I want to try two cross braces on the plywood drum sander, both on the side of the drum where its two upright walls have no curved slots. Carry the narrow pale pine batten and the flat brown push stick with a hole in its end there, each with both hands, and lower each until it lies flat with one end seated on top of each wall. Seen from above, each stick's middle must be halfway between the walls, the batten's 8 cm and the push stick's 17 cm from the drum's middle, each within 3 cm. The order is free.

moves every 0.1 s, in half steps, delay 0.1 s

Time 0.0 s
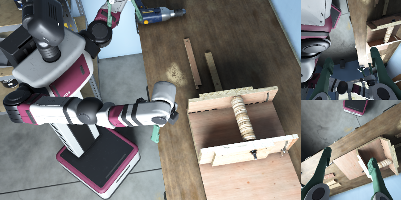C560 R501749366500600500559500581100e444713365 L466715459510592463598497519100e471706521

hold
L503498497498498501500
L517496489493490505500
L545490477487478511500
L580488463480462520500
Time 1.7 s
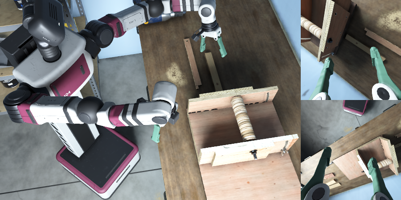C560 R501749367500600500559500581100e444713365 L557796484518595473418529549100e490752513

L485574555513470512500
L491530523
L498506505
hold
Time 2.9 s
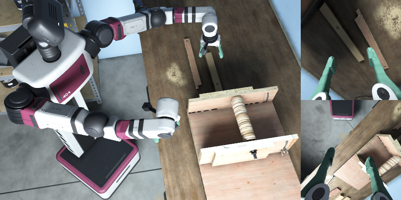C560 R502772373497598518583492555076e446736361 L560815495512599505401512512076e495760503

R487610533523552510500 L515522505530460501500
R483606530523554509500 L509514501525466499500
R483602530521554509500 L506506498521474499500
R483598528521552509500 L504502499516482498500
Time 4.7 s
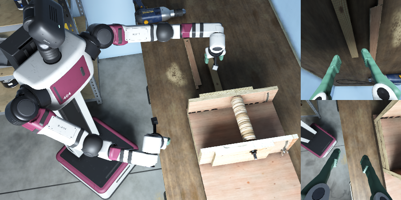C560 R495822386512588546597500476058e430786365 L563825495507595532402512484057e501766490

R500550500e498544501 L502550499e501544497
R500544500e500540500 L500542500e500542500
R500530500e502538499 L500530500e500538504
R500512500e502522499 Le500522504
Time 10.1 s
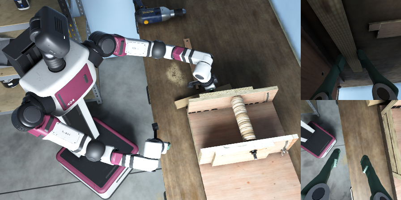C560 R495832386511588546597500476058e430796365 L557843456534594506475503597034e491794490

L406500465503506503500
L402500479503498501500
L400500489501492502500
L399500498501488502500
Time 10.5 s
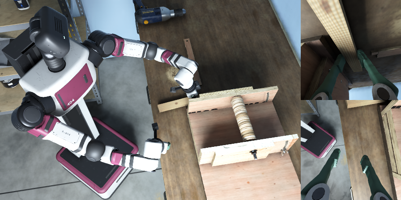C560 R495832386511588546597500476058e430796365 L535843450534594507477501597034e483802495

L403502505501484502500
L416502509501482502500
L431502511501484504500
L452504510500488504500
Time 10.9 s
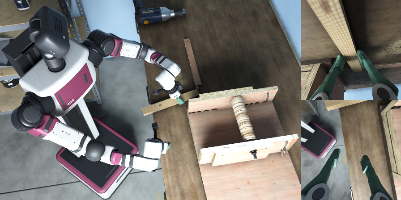C560 R495832386511588546597500476058e430796365 L516843452533594511466500594034e474807498

L471504507500492504500
L486502503500494504500
hold
L500502500
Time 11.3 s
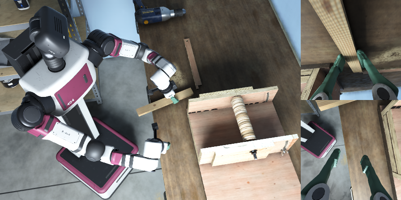C560 R495832386512588546597500476058e430796365 L513843453530595512463500593034e473807499

hold
L500502500500500500523
hold
L500500500
hold
L500498500
L500496500500500504500
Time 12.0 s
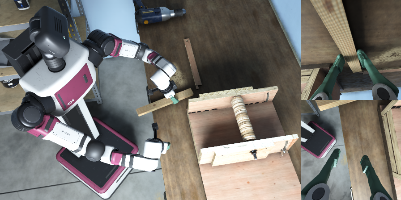C560 R495832386511588546597500476058e430796365 L512843453530595512463500593043e473807499

L503494501497500510500
L503494501493498520500
L500496500487498528500
L500500500486496535500
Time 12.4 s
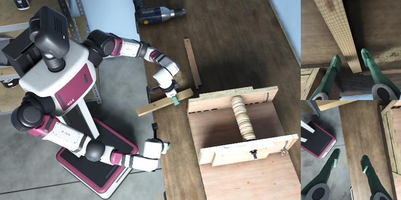C560 R495832386512588546597500476058e430796365 L513842453519598508462500593057e478803501

L502502499483496541500
L502500499481496541500
L500498500481498541500
L501500502481500539500
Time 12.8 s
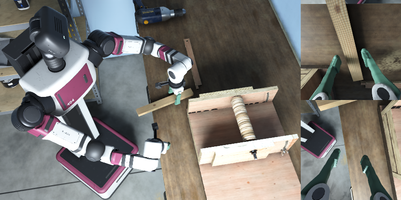C560 R495832386512588546597500476058e430796365 L513842453489599495460500591057e483798500

L501502502483500539500
L500504500485500534500
L501506497488500526500
L500508500492500518500
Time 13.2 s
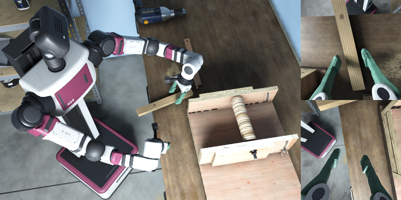C560 R495832386512588546597500476058e430796365 L513843453462591483460500591057e486797496

L498508501495500510500
L498506501500500504500
hold
L500500500500500500500
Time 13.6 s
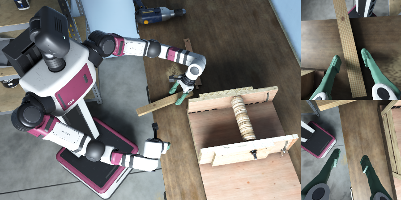C560 R495832386512588546597500476058e430796365 L513844453455587480460500591057e487797494

hold
L500500500500500500467
hold
hold
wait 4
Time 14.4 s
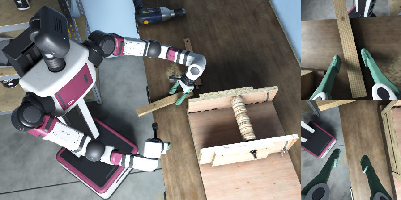C560 R495832386512588546597500476058e430796365 L513844453455587480460500591051e487797494

hold
hold
hold
hold
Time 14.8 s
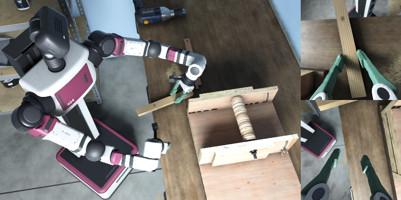C560 R495832386512588546597500476058e430796365 L513844453455587480460500591034e487797494

L500498496501496497500
L501496491502492495500
L501496485502484495500
L500498478502476495500
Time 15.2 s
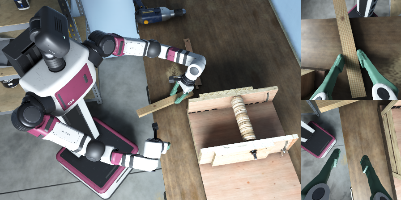C560 R495832386511588546597500476058e430796365 L513844451458588479456500590034e486797495

L499500475501470497500
R499500498 L497500475500466500500
R499502498498498501500 L496498478500466500500
L494498479500466500500
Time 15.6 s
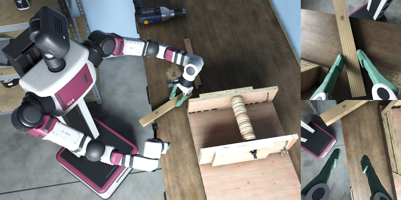C560 R495832386511588545597500476058e430796365 L513844446465589471436500577034e484799497

R500500500 L492500479500466500500
L490500478500466500500
R499500498 L490498478500466500500
L490500478500466500500
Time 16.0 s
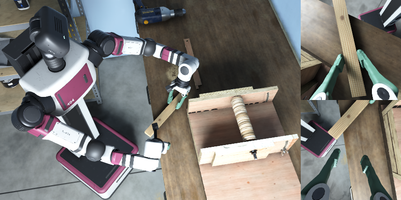C560 R495832386511589545597500477058e430796365 L511844441474589463418500557034e480801501

L487500477500466500500
L487498477498466501500
L488500479498472501500
L488502481498478501500
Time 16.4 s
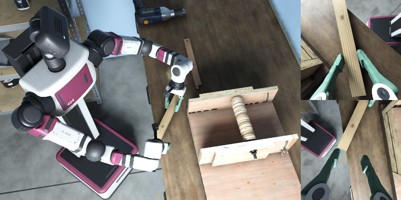C560 R495832386511589545597500477058e430796365 L509844436485589457406500534034e476803503

L490502485498484501500
L494500489498490501500
hold
R500500500 L498500501498500501500
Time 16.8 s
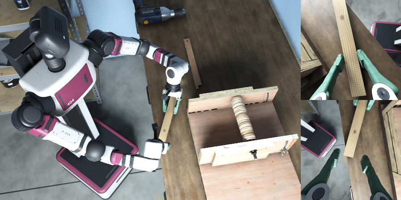C560 R495832386511589545597500477058e430796365 L507844433489589455403500524034e474804503

hold
hold
R501504502
R500510504
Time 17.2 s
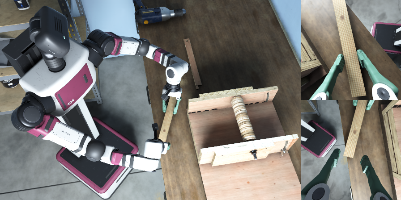C560 R495833386511589545597500477058e430796365 L507844434489588455403500524034e474804503

R502520510
R505528513
R504532516
R505532518
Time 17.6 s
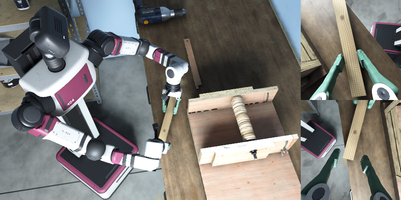C560 R496838388511589545597500477058e430797367 L507844434489588455403500524034e474804503

R504528516
R502522512
R500514506
R501508504
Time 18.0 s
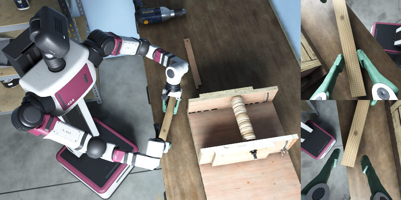C560 R497844391511589545597500477058e431797369 L507844434489588455403500524034e474804503

R501504502
hold
hold
R500500500500500500466
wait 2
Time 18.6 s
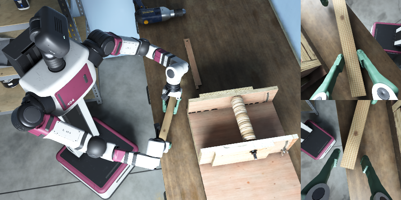C560 R497844392511589545597500477058e431797369 L507844434489588455403500524034e474804503

hold
hold
hold
hold
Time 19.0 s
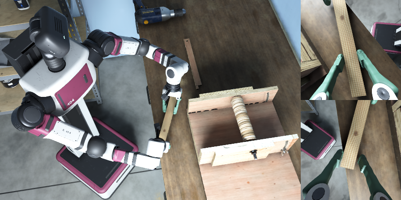C560 R497844392511589545597500477035e431797369 L507844433490588454403500523034e474804503

hold
hold
hold
R500492500 L500492500
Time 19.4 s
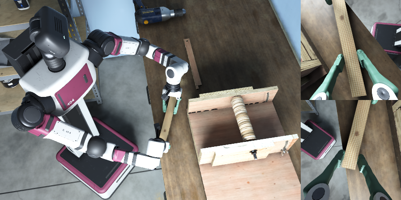C560 R497844392510589545597500477034e431797369 L507844433490588454403500523034e474804503

R500480500 L500482500
R504462499 L502462499
R506438500500502500500 L508438499
R510420498 L515420499499504503500
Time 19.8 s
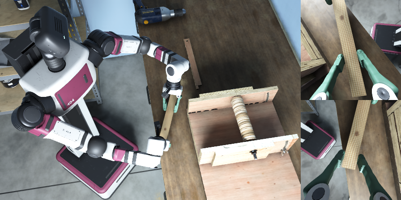C560 R498836392511589545597500476034e432795369 L508836433490588454403501523034e478800504

R515410499500504500500 L518410497497506503500
R518406495500504500500 L522406496
R518406495500504500500 L524406495496506501500
R521410492500506500500 L529410491498508501500
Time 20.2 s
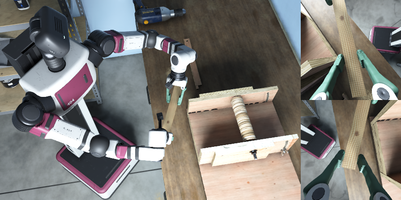C560 R501815391512589544596500473034e438786366 L513815433487587453404500527034e488788504

R524414489500508500500 L536414487498508501500
R529426480500510500500 L545426477498512501500
R535446469500514500500 L557444465500514500500
R536472461501516497500 L561470453500516500500
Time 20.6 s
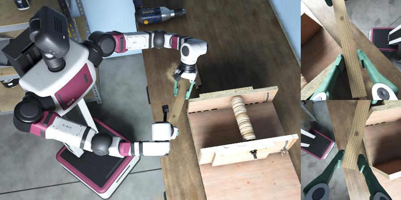C560 R508799387515589543594501465034e443770362 L523799428482587454406500535034e499781491

R532498454499518498500 L559496446499516498500
R523514459499514498500 L544514451499512498500
R513522473499510498500 L525522469501508497500
R506522487 L511522485
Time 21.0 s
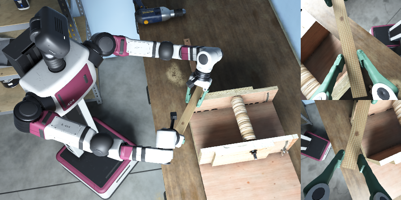C560 R513801379520589542589500455034e443765358 L532801418477587456411499546034e504780475

R502518495 L504520494499500498500
R500514500498502501500 L502516499
R500510500 L502510499
R499506498 L502504499
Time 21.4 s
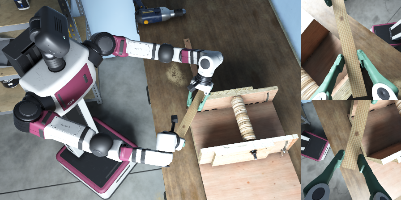C560 R514804379521589541589500455034e443766358 L533804417477587456411500546034e503781474

hold
hold
R500500500
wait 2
R500500500500500500524
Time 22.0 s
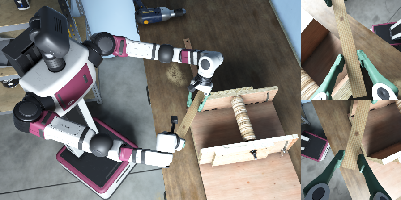C560 R514805378521589541589500455034e443766358 L533804417477587456411500546034e503781474

hold
hold
hold
hold
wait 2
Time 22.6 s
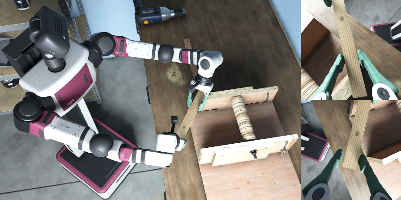C560 R513805378521589541589500455052e443766358 L533804417478587456411500546034e503781474

hold
hold
hold
R499494498 L500498500498500501500
R496486495 L500496500495500504500
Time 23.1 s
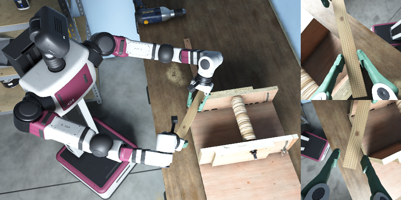C560 R513804378521589541589500455058e443766358 L533804417478587456411500546034e503781474

R493472488 L500494500491500505500
R488454479 L500492500489500504500
R491448486507504497500 L503494501491498504500
R497458510520508490500 L507498502494494502500
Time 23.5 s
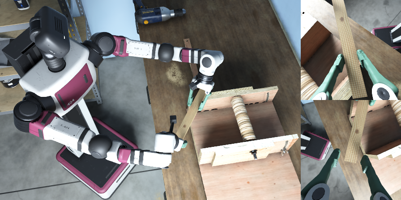C560 R512795375523588542588500453058e442765355 L534803417475583450411500545034e503781475

R501468525528510485500 L520500501496488501500
R499470532534512483500 L535500502497480503500
R493468533537512484500 L548498501496474501500
R486466531535510485500 L554498501497468499500
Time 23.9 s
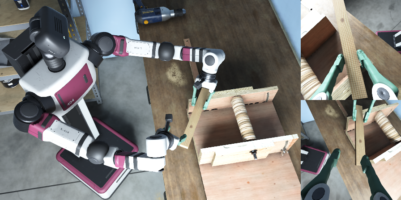C560 R511788381537572559584502446058e438776353 L541803417481581445405500532034e504779476

R483468528532506488500 L556498500497466499500
R481472522528504489500 L555498498496466500500
R482478515521504492500 L555500498498466501500
R488486509514502497500 L554502497502466499500
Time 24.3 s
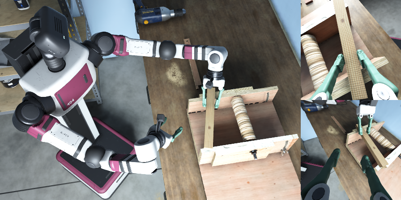C560 R507782386545555570582506443058e434785354 L553803417495580441400499507034e505776474

R495492504508500499500 L550504496506470498500
L541506495508474499500
R498500501 L530504495506480500500
L520500497504488500500
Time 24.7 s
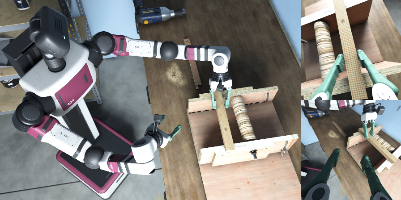C560 R507781387545553572582508443058e433786354 L563804416507583445401500487034e506773470

L510500498504494499500
L504500499502498499500
hold
hold
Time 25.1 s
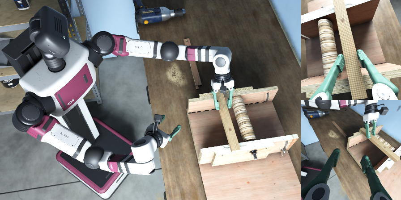C560 R507781387545553572582508443058e433786354 L564804416508584446401500484034e507772469

R500500500500500500488 L498500501500500500522
hold
hold
L500500500
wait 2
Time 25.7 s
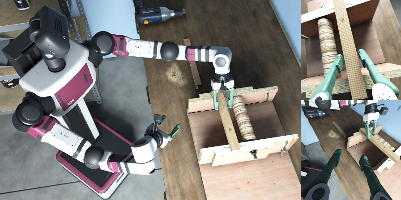C560 R507781387545553572582508443047e433786354 L564804416508584446401500484049e507772469

hold
hold
R499502498 L498498501
R495508498505504502500 L499486509
R489518493514508508500 L497472520
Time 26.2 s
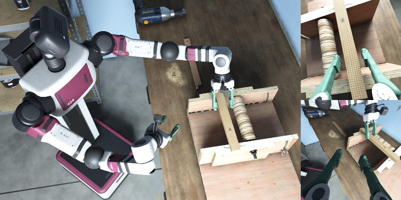C560 R507781387546552572581508443046e433787354 L564804416508584446401500485056e507771470

R481532488527512513500 L493456543
R473548485539518519500 L489450568500502500500
R466560483547524523500 L488470597501504502500
R461564483550526526500 L482496616501506504500
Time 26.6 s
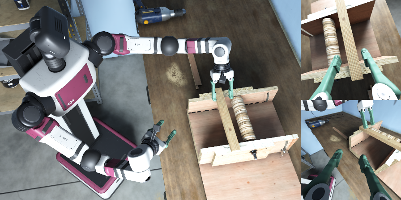C560 R502790384549540577572532438046e423800355 L563795428508584446401500485056e506768481

R461566481551526528500 L476516623500506504500
R461568481551526528500 L473526621500506506500
R460566479551526528500 L473536619502506506500
R460566479551528528500 L470542614501506504500
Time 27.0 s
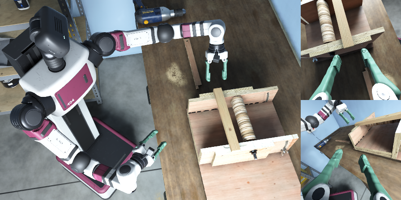C560 R493805379559520578549568446046e407814360 L557799455503584446401496490056e499769499

R460566479549530528500 L469548610
R458564480549530526500 L467552611
R458564480549528526500 L467554611
R460562479546528525500 L466554609503498501500
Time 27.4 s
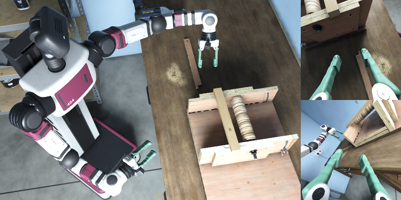C560 R484819374573505568522593470046e392823368 L550809480501584446400495492056e490769512

R465556481541526523500 L465554605504494499500
R471546485533522520500 L464550602503494497500
R479532491522516513500 L468540591502494495500
R487518494513510506500 L473532575504494494500
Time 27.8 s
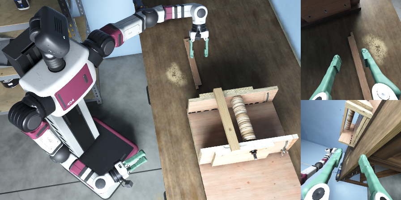C560 R476831370584500555502600496046e382826375 L543821503504585448401497488056e481770521

R495508498506504504500 L481522550503496497500
L489512528502496499500
L495506510
L499502503
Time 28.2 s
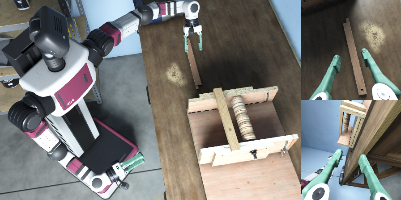C560 R475832370585500552500600500046e381826376 L539825513508586449401500484056e478770523

hold
hold
R500500500
R500510500e500510500 L500510500e498510501
R500526500e500528500 L500526500e498526501
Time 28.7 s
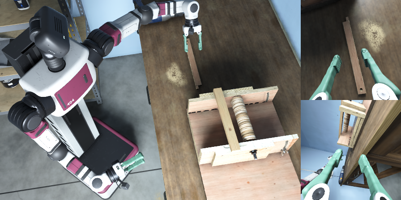C560 R475833370585500552500600500046e381827376 L539826513508586449401500484056e478771523

R500540500e500540500 L500542500e500540500
R502548499e502542499 L500548500e499546498
R502548499e502540499 L500546500e499544498
R500540500e500540500 L500538500e500540500
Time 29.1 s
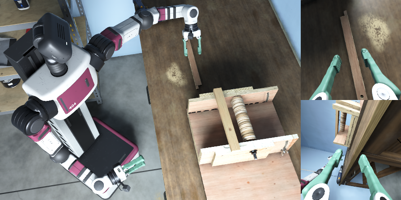C560 R476843370585500552500600500046e381836376 L539836513508586449401500484056e478781523

R498524501e498536501 L500524500e499528503
L500508500
hold
hold
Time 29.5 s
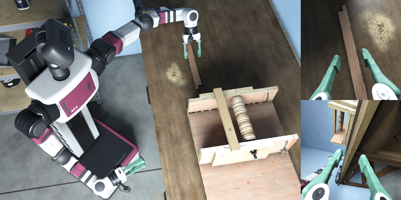C560 R475846370585500552500600500046e381840376 L539839514508586449401500484056e478785523

hold
hold
L499502498
L500506496
L500508494
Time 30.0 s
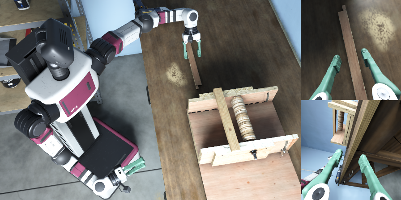C560 R475846370585500552500600500046e381840376 L539840513508586449401500484056e478785523

L502508493
L500508494502502499500
L500508494
L500510494
